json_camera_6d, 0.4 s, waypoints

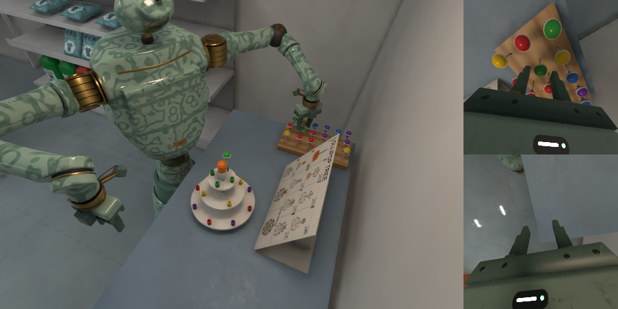R -312 177 657, 0 66 75, 93 27 -24, 45. L 331 -132 1171, -1 68 74, 93 -26 25, 41. Base. Camera 892, 1 -67 -74
{"right": {"position": [-0.312, 0.177, 0.657], "rotation": [0.364, -0.702, 0.612, 0.931, 0.274, -0.240], "gripper": 0.045}, "left": {"position": [0.331, -0.132, 1.171], "rotation": [-0.360, -0.688, 0.630, 0.933, -0.260, 0.249], "gripper": 0.041}, "base": [0.000, 0.000, 0.000]}

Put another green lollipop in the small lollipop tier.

{"right": {"position": [-0.312, 0.178, 0.657], "rotation": [0.364, -0.702, 0.612, 0.931, 0.274, -0.240], "gripper": 0.045}, "left": {"position": [0.331, -0.120, 1.185], "rotation": [-0.360, -0.686, 0.632, 0.933, -0.261, 0.249], "gripper": 0.041}, "base": [0.000, 0.000, 0.000]}
